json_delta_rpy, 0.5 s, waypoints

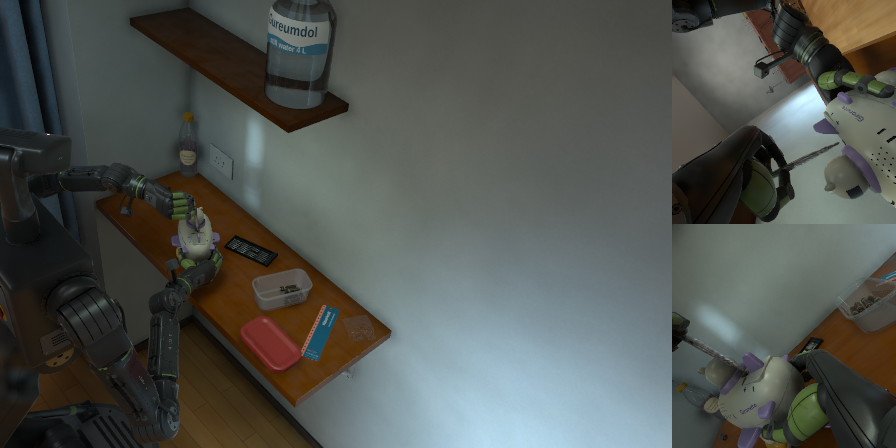R 459 18 80, 45 88 -11, 89 -46 -3, 73, tips 16 3 125, 21 92 126, 5 90 125, -12 85 121, -28 104 102. L 463 21 238, 91 -41 -11, 41 91 1, 0, tips 17 -37 106, 19 -53 107, 7 -45 61, -10 -44 55, -22 -42 50. Base. Camera -286 -1063 1271, 61 49 -62, 71 -69 14

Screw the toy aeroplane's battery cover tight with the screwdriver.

{"right": {"position": {"x": 0.2, "y": -0.2, "z": -0.7}, "rotation": {"roll": 0.1, "pitch": -0.1, "yaw": 0.0}, "grip": 0.60, "thumb": {"thumb_x": 2.1, "thumb_y": 53.9, "thumb_z": -13.0}, "index": {"index_x": -1.6, "index_y": -37.0, "index_z": -5.0}, "middle": {"middle_x": 0.7, "middle_y": -19.2, "middle_z": -2.2}, "ring": {"ring_x": 0.0, "ring_y": -0.1, "ring_z": 0.0}, "little": {"little_x": -0.1, "little_y": 0.7, "little_z": -0.7}}, "left": {"position": {"x": 7.3, "y": -0.2, "z": 0.4}, "rotation": {"roll": 0.6, "pitch": 1.2, "yaw": 32.2}, "thumb": {"thumb_x": 4.3, "thumb_y": -17.0, "thumb_z": -9.0}, "index": {"index_x": 5.6, "index_y": 21.5, "index_z": -18.7}, "middle": {"middle_x": 0.0, "middle_y": -0.3, "middle_z": 0.5}, "ring": {"ring_x": 0.0, "ring_y": 0.6, "ring_z": -0.5}, "little": {"little_x": -0.2, "little_y": 0.6, "little_z": 0.6}}, "base": {"forward": 0.0, "left": -0.2, "turn_left": 0.0}}
